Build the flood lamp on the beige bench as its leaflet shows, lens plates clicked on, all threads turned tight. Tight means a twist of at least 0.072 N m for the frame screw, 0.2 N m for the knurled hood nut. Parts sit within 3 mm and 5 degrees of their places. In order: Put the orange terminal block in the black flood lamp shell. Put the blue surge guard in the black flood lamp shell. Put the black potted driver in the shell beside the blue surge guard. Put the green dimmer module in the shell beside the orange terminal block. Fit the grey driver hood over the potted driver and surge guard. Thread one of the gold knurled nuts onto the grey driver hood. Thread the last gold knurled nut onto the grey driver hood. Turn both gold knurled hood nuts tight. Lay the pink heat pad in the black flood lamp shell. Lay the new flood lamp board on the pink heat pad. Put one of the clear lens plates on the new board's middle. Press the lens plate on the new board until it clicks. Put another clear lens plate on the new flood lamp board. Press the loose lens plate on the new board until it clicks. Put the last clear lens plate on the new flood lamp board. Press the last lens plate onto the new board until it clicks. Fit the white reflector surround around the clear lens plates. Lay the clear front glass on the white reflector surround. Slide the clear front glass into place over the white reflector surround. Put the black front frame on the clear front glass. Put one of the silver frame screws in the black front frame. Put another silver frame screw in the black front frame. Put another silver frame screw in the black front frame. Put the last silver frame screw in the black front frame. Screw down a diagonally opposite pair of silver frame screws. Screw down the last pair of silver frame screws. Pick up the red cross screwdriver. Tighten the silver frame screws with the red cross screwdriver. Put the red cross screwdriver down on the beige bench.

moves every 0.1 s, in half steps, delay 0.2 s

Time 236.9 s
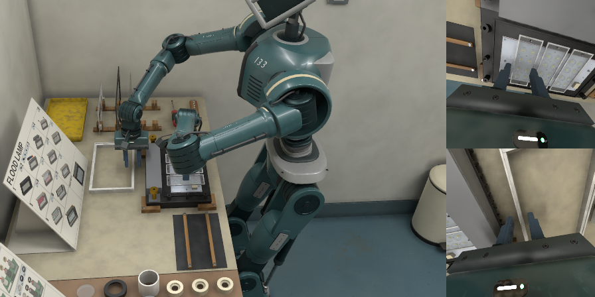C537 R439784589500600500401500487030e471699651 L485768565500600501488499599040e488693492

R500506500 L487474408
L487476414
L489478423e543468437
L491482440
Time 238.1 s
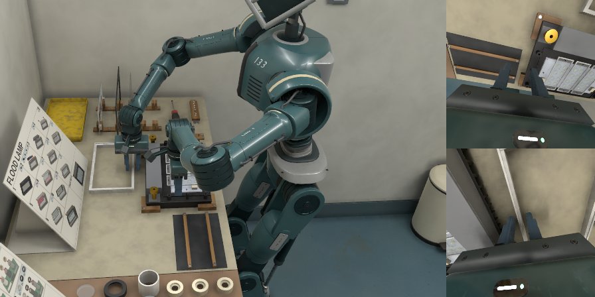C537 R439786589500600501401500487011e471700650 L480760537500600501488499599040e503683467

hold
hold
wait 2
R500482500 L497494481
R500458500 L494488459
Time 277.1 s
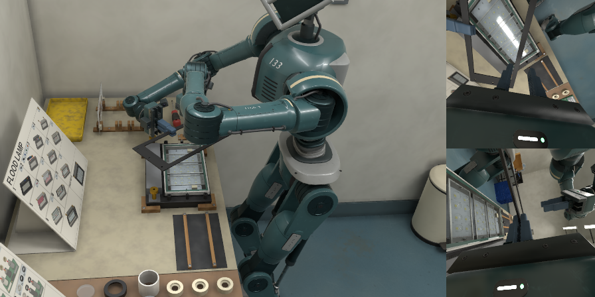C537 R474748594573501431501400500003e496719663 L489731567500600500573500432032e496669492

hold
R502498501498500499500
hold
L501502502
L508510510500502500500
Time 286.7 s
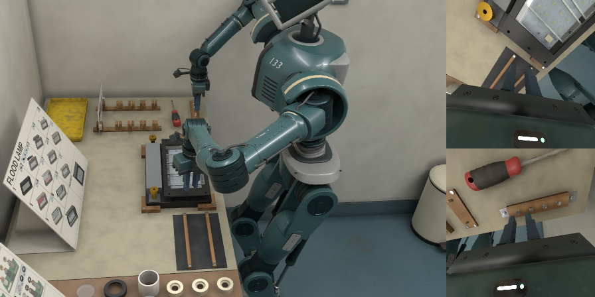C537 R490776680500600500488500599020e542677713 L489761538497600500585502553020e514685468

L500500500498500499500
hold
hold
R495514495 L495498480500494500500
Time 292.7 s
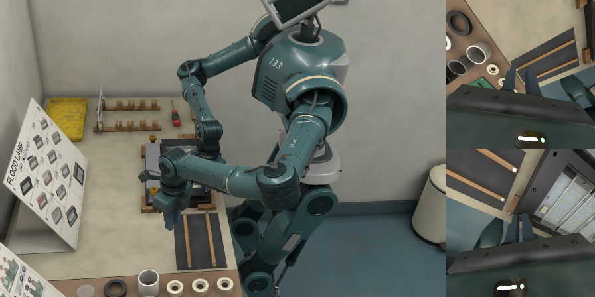C537 R502769550500600500425500567008e485708624 L479756494500600500558500581020e538679451

R500508500
R500510500
R501510498
R500510500
R500510500
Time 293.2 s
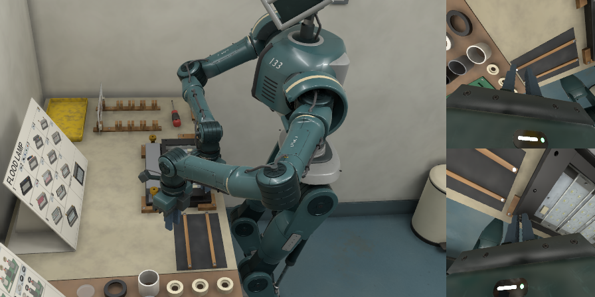C537 R502770550500600500425500567008e486709623 L479756494500600500558500581020e538679451

R500510500
R500510500
R500512500
R500510500
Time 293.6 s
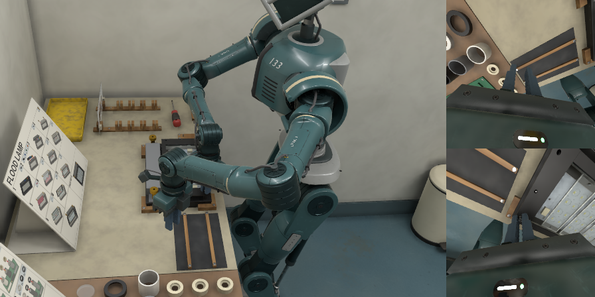C537 R502772550500600500425500567008e486710623 L479756494500600500558500581020e538679451

R499506502
R502500501
hold
hold
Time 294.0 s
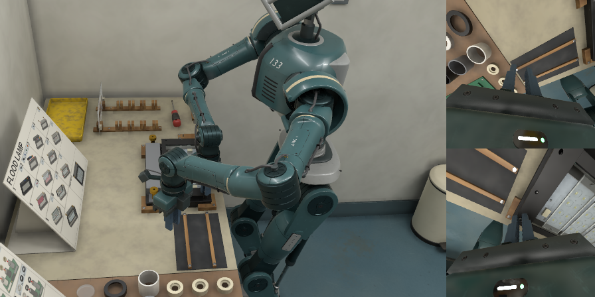C537 R502773550499600500425500567008e486710623 L479756494500600500558500581020e538679451

hold
hold
hold
R501500502501500498514
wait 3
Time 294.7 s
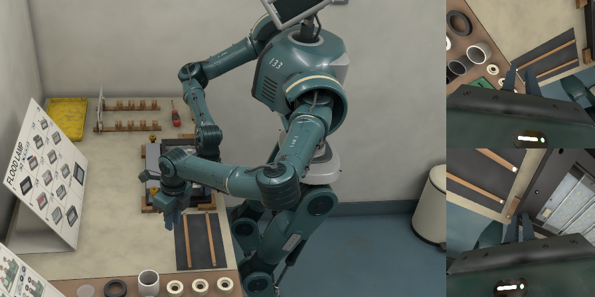C537 R503773550500600500425500567022e486710624 L479756494500600500558500581020e538679451

R500490500
R500470500
R497460520499502502500
R495462552500508500500
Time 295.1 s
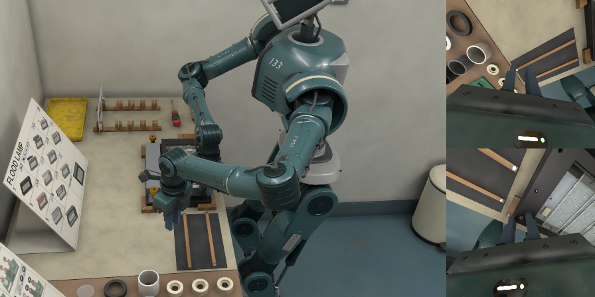C537 R503771550500600500425500567022e486709624 L479756494500600500558500581020e538679451

R491472584500514500500
R490482603500516500500
R488490609500516500500
R488492609502516499500e507482609
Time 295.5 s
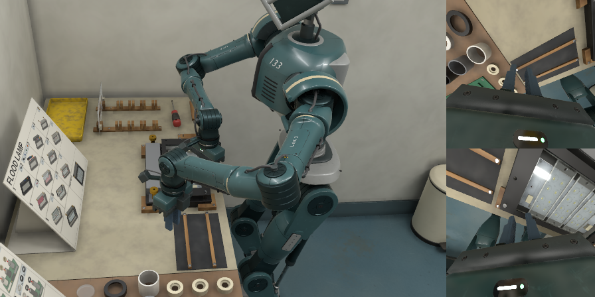C537 R501764565500600500431500572022e484707639 L479756494500600500558500581020e538679451

R490494609502516499500e515478609
R490494609502516501500e525478612
R490494609500516500500e537478613
R488496609500516500500e548474611
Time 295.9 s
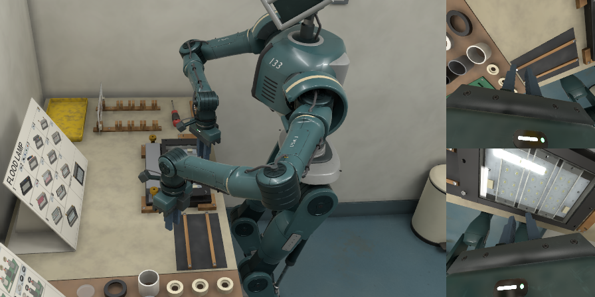C537 R499763588500600500440500580022e487703662 L479756494500600500558500581020e538679451

R488500611502518501500e556470610
R490504609502518501500
R490506611501516498500
R488506609501516498500
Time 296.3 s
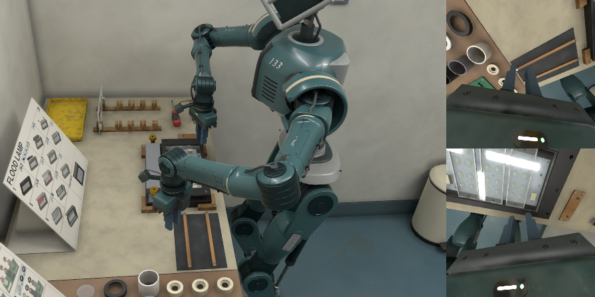C537 R496763611500600500450500587022e498698685 L479756494500600500558500581020e538679451

R488508611502516501500
R490510609502516501500
R490512611500516500500
R490514609500516500500
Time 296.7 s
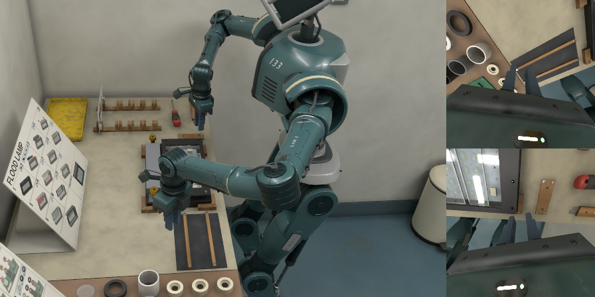C537 R494764633500600500461500592022e516690702 L479756494500600500558500581020e538679451

R490518609502516501500
R489522607502516501500
R489524607500516500500
R491524607500516500500
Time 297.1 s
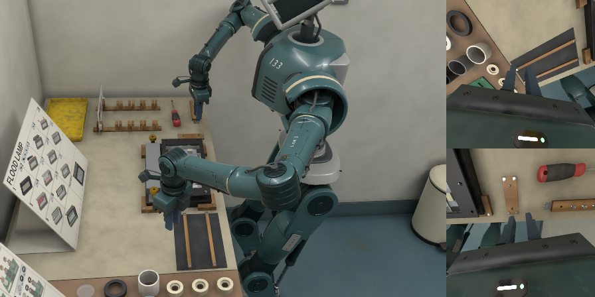C537 R491768656500600500472500596022e532682711 L479756494500600500558500581020e538679451

R491524605500516500500
R491522599500516500500
R493518585502514501500
R494514563502510501500
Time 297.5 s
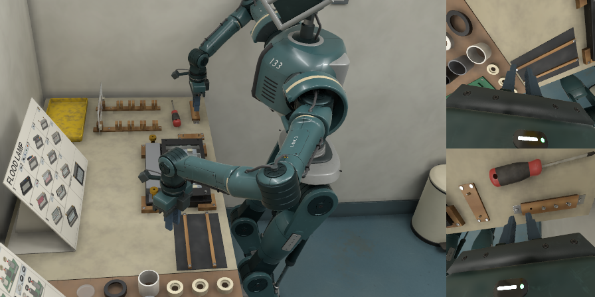C537 R489773677500600500483500599022e541677713 L479756494500600500558500581020e538679451

R496508538
R497504518500502500500
hold
hold
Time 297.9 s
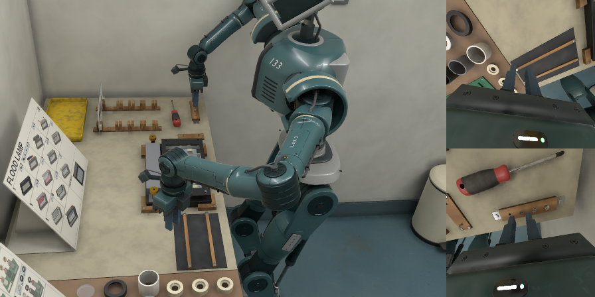C537 R488775686500600500488500599022e543676713 L479756494500600500558500581020e538679451

hold
hold
R502518499
R502534499
R502540501
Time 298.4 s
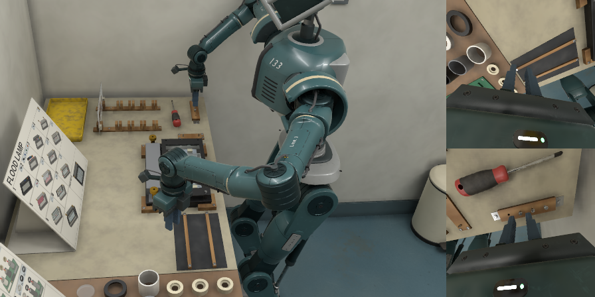C537 R488776686500600500488500599022e543677713 L479756494500600500558500581020e538679451

R500532500
R500520500
R500508500
hold
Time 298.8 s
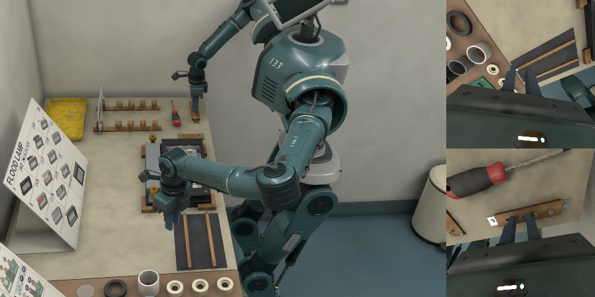C537 R489783686500600500488500599022e540679713 L479756494500600500558500581020e538679451

hold
R500500500500500500478
hold
hold
hold
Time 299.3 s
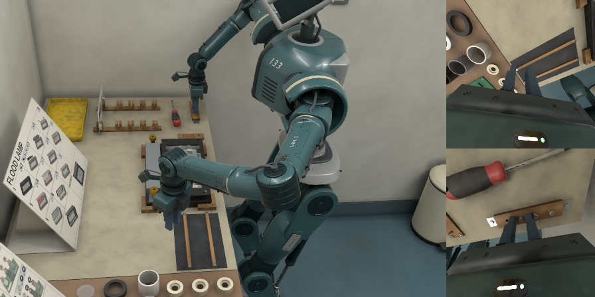C537 R489783686500600500488500599012e540679713 L479756494500600500558500581020e538679451

hold
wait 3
R500480500
R500456500
R501432498
